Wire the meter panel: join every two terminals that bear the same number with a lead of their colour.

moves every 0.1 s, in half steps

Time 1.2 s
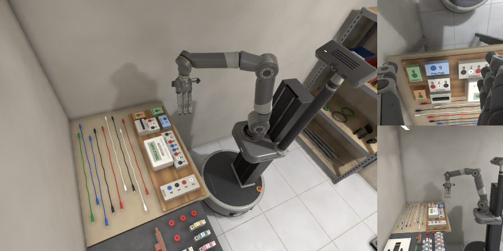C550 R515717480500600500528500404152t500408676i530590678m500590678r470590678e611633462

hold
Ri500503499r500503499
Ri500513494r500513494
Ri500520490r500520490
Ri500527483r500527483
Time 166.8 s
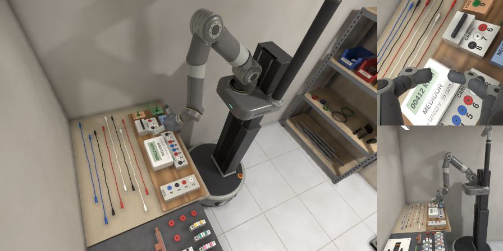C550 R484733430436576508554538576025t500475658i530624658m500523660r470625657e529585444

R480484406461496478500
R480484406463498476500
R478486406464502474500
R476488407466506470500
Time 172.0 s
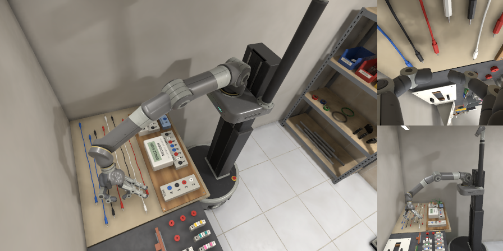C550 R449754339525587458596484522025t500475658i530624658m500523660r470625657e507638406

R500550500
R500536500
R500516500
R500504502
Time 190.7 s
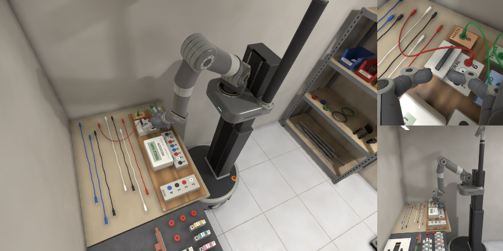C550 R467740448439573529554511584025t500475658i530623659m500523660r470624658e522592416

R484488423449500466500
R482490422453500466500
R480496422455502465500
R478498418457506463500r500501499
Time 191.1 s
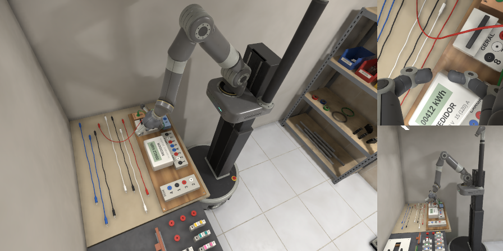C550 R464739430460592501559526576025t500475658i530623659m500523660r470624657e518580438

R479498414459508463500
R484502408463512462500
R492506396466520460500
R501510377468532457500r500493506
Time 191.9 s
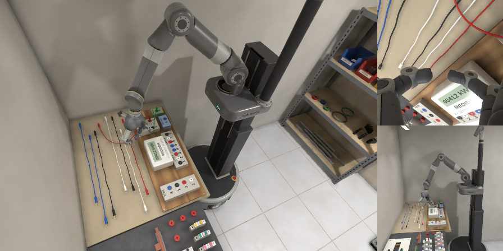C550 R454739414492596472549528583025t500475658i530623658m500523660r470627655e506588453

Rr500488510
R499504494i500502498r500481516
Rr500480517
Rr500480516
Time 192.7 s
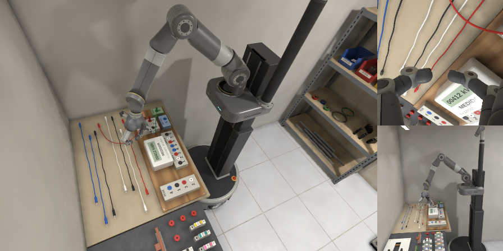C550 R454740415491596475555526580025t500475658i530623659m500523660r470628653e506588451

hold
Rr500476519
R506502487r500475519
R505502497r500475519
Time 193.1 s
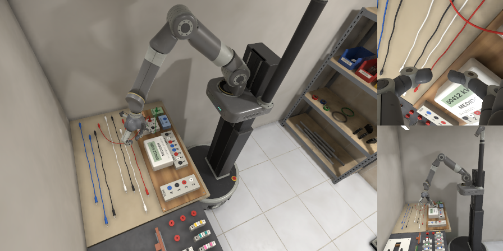C550 R454740416491596475555526580025t500475658i530622659m500523660r470626655e506588451

R501498508r500476518
R497492518498518498500r500478516
R495480521
R493466519r500487509
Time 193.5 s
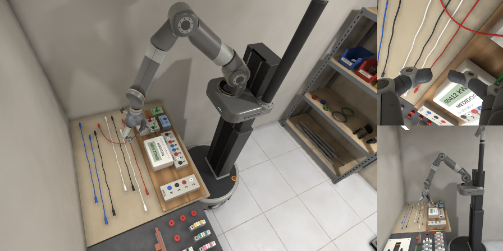C550 R453737420490596475558526578025t500475658i530622659m500523660r470614666e507586454

R494462513r500492505
R495464507r500495503e519480507
R496472501r500498501e516484504
R498480500r500502499e510488498
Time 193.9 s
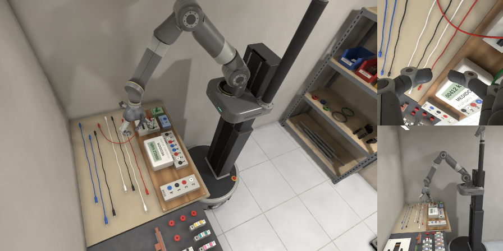C550 R451729423490596475560526576025t500475658i530622659m500523660r470612667e511581456

R498490498r500504497e507494495
R501498496r500504497
Rr500503497
Rr500503497
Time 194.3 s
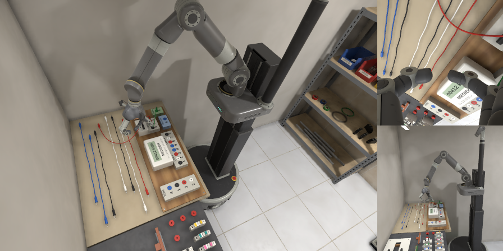C550 R451728423490596475560526575025t500475658i530622659m500523660r470620661e512580456

Rr500502498
Rr500502498
Rr500502498
hold
hold
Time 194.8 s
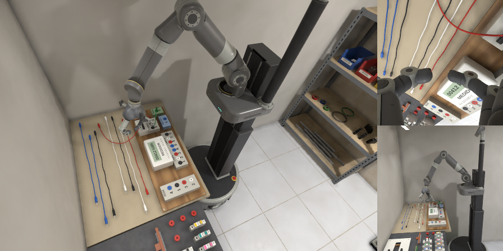C550 R451728423490596475561526575025t500475658i530622659m500523660r470624657e512580455

R499508504505504497500
R499514508509508491500
R498522512514510488500
R496526516518512485500
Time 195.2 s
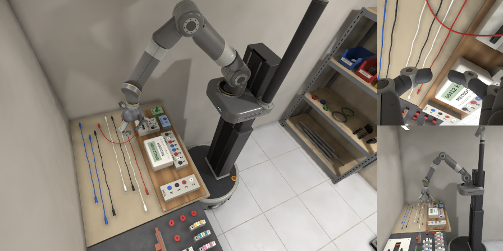C550 R451732425496598483567515573025t500475658i530622659m500523660r470625657e511583449

R499530520521514483500
R499532522523516481500
R500534524525516482500
R500532526525514482500
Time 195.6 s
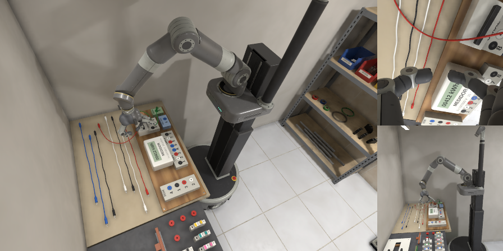C550 R451738430507600498575496566025t500475658i530622659m500523660r470624657e508592435

R504530529525514482500
R505528531525516483500
R505526531523516483500
R507524533523514483500
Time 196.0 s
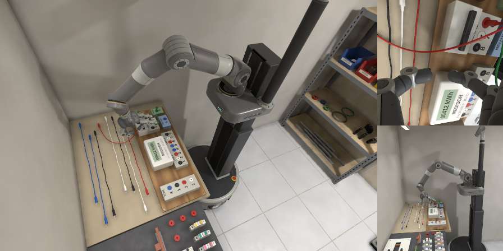C550 R453744437522597514580474554025t500475658i530622659m500523660r470624657e504605426

R506516539523514483500
R506506541518512487500
R502486541511508494500
R498468538
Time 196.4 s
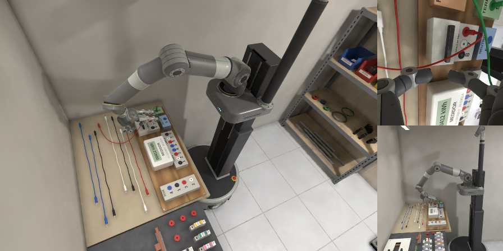C550 R454745446533591525581460542025t500475658i530622659m500523660r470624657e502613424

R494456529497500504500
R491454521493498507500
R489456519493498507500
R489462517495498505500
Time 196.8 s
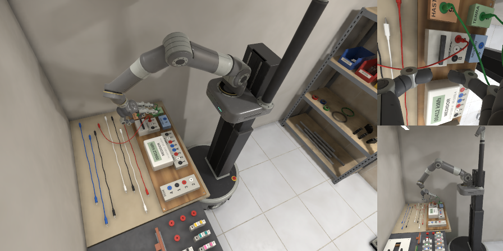C550 R452734452528594521583465545025t500475658i530622659m500523660r470624657e504603428

R490474513
R495484509
R497492506
R500496502
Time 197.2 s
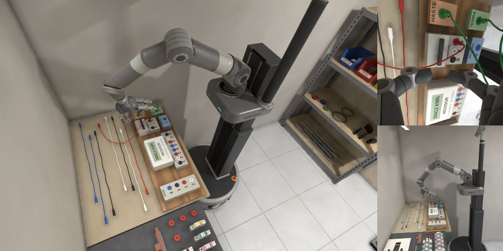C550 R450731454528594520583466545025t500475658i530622659m500523660r470624657e505601430

hold
hold
R496490512504500501500
R490476525506498503500
R487464534507496505500e511478510
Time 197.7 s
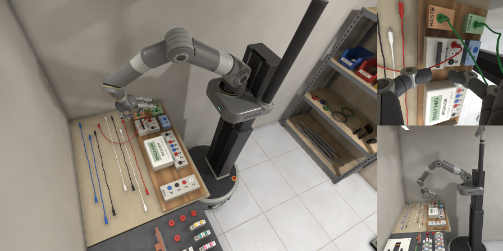C550 R449728456526594523583466545025t500475658i530622659m500523660r470624657e506599430

R487458545509494507500
R486452554509494507500
R487450561511492508500
R494456568513492508500
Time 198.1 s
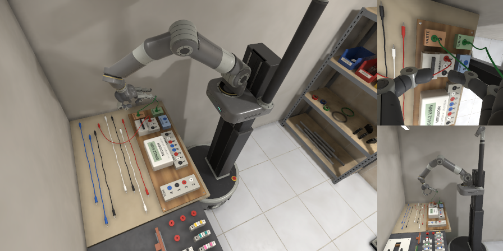C550 R446718468520593530582467547025t500475658i530622659m500523660r470624657e509593432

R503462573515494510500
R515476577513496510500
R527490577511498510500r500501500
R537504576511498510500
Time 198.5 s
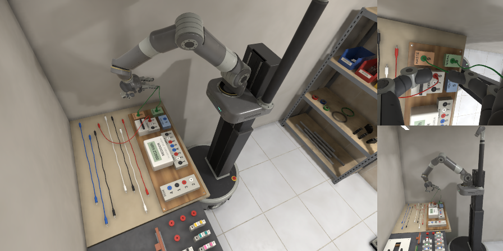C550 R449713485511591539583470547025t500475658i530622659m500523660r470622659e514587434

R544514571509500509500r500504497
R549524566507500507500
R553534563505500507500r500508493e496496512
R554542559503500507500r500510491e490500515
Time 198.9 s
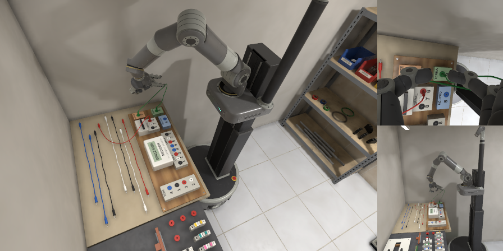C550 R458718500504590543585474546025t500475658i530622659m500523660r470618663e515585436

R555550553501500506500r500512489e483508516
R548560542501500508500r500503497e477516517
R542566533499498508500r500498501e473522520
R535562525497498508500r500497503
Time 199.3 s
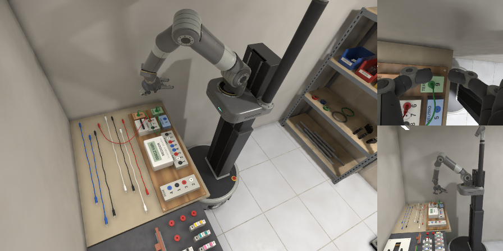C550 R468729509499590544586479546025t500475658i530622659m500523660r470627655e510588440

R529552521497498506500
R523540511497498506500
R515528506
R508514503
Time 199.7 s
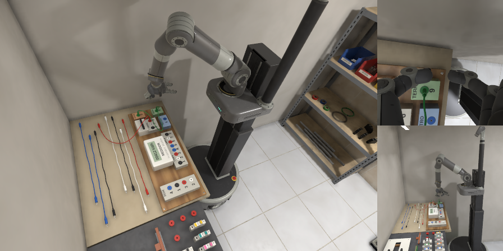C550 R474740513495591542587483547025t500475658i530622659m500523660r470625657e505592444

hold
R500500500
hold
R500496500
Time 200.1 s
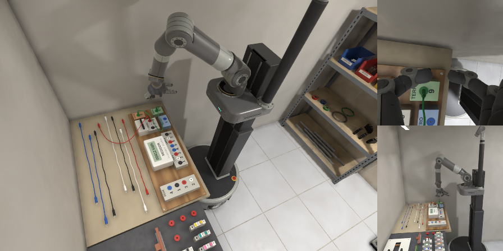C550 R474741513495591542587483547025t500475658i530622659m500523660r470625657e505592444

R498480500
R498458498
R499436496
R495422493
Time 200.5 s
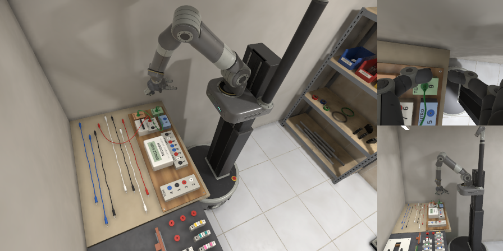C550 R474733513494591542587484547025t500475658i530622659m500523660r470625657e511586443

R493408491
R494400489e573436497
R494398483500500500500
R493398477
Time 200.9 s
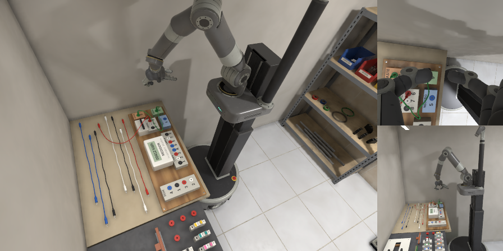C550 R472708510494591541587485548025t500475658i530622659m500523660r470625657e527572443

R493402467502498502500
R490408456501494504500
R493418440501494504500e584462505
R493430426501494506500e578468506
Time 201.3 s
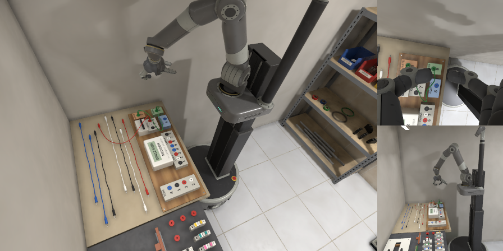C550 R471688498489591541585488551025t500475658i530622659m500523660r470625657e546562443

R491450412501492506500
R493468402501492506500
R493484396501494504500
R493496398501496504500
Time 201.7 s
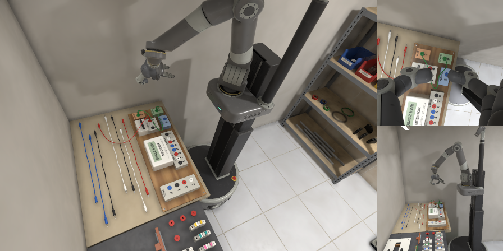C550 R469682479483590540583491555025t500475658i530622659m500523660r470625657e558559441

R496506408500496502500
R495510422
R498508445500498502500
R498506461
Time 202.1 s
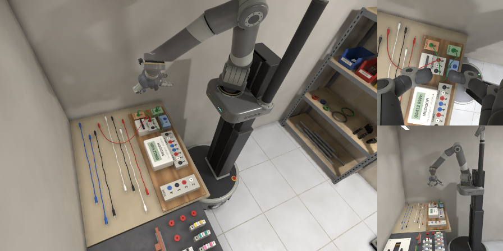C550 R468684461480589541582492557025t500475658i530622659m500523660r470625657e560561433

R499504480
hold
hold
hold
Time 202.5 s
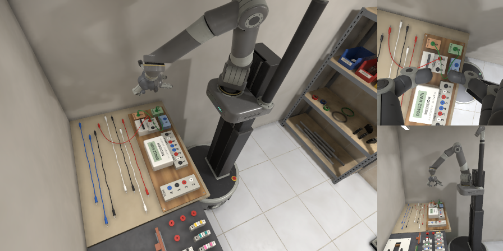C550 R468684459480589540582492557025t500475658i530622659m500523660r470625657e560562432

R511516506
R521536509
R528552514498502500500e497518465
R535566519498502502500e496528447
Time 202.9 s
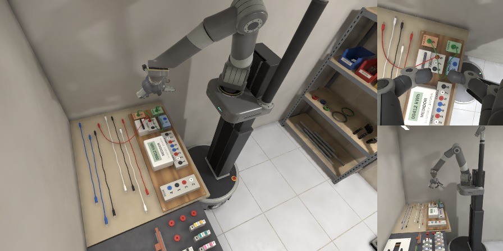C550 R473694462481590540582493556025t500475658i530622659m500523660r470625657e559564428

R537578520497504504500e489538438
R537586520497506504500e477546436
R534592519497506504500e464550442
R530594517497506506500e449546460
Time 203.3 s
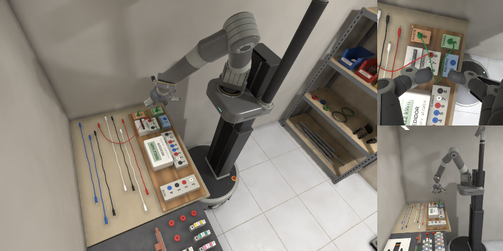C550 R481714466479589540585496553025t500475658i530622659m500523660r470625657e554574413

R526594512495506505500e437544474
R523594511495506503500e427544487
R515586508496506501500e428542497
R508572503496504501500
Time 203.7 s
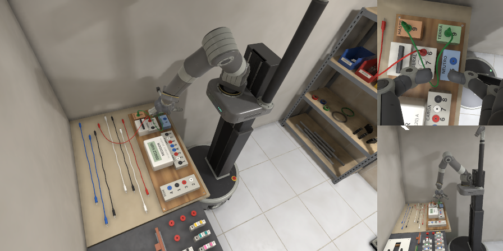C550 R485732468479590539587499549025t500475658i530622659m500523660r470625657e539585408

R504552501
R502536500
R500520500
hold
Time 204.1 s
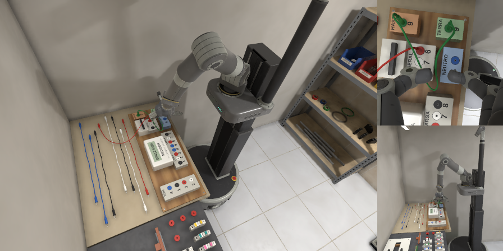C550 R485741469479590538587500548025t500475658i530622659m500523660r470625657e531590409

hold
hold
R497510495
R493520491
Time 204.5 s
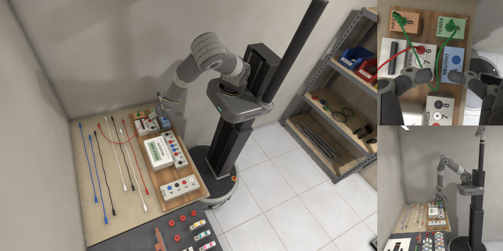C550 R485742468479590538587500548025t500475658i530622659m500523660r470625657e530591409

R495522493
R498520498
hold
R500502500
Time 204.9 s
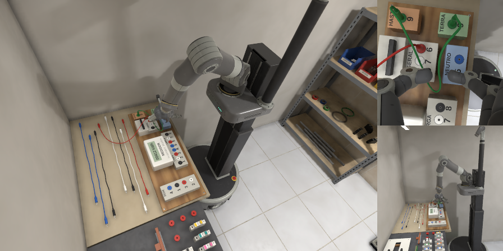C550 R484746467479590538587500548025t500475658i530622659m500523660r470625657e527594408

hold
hold
Rt500504500i500502498m500496500
Rt500505500m500495500
Rt500505500m500495500
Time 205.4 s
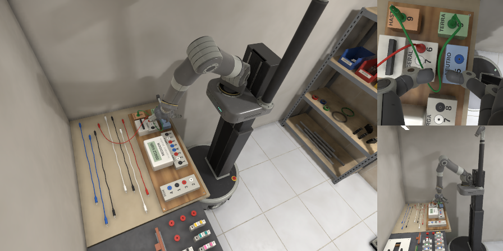C550 R485746467479590538587500549018t500478658i530622660m500519660r470625657e527594408

Rt500504500m500495500
Rt500503500m500495500
Rt500503499m500495500
Rt500504499m500495500
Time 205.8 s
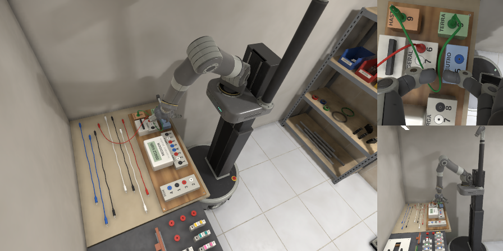C550 R485746467479590538587500549008t500482658i530621660m500514660r470625657e527594408

Rt500504500m500495500
Rt500504500m500495500
Rt500504500m500495500
Rt500504500
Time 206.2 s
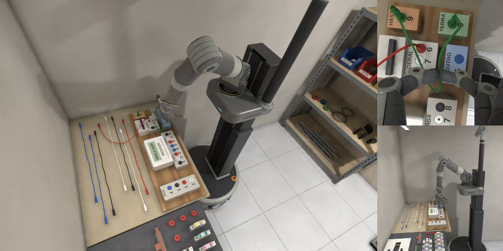C550 R485746467479590538587500549000t500486658i530621660m500508660r470625657e527594408

Rt500505500
Rt500500499
Rt500502498i500502498m500495497r500498501
Rt500505496i500499501m500490494r500495504
Rt500508495i500495504m500486492r500493506
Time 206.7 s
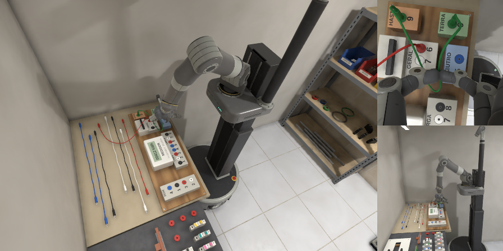C550 R485746467479590538587500549000t500488658i530620661m500507660r470622659e527594408

Rt500508495i500493506r500492506
Ri500492506m500487492r500492506
Ri500493505m500487492r500492506
R500492500t500509495i500495503r500492505
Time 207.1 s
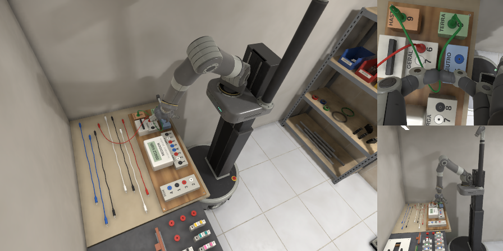C550 R485746467479590538587500549000t500488658i530610669m500506660r470613666e527594408

R500484502r500492505
R500476502r500492505
R499474504i500504498r500492505
R500484502r500492504
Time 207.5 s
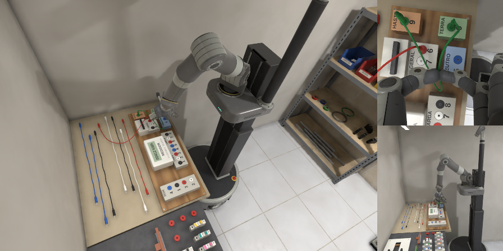C550 R484742467479590538587500549000t500488658i530603673m500506660r470604672e531591409

R500494502r500495502
Rr500497501
Ri500499500r500497501
R500498500
